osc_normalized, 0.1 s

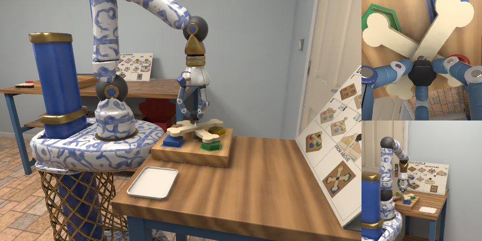R 371 -19 125, 0 0 -100, -72 70 0, 28, tips 0 -21 146, 19 11 146, -19 11 146. Base. Camera 524 -727 336, -26 91 -31, 96 27 -2

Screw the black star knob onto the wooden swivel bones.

[0.000, 0.001, -0.014, 0.000, 0.000, 0.000, 0.81, 0.000, 0.000, 0.000, 0.000, 0.000, 0.000, 0.000, 0.000, 0.000, 0.000, 0.000, 0.000]
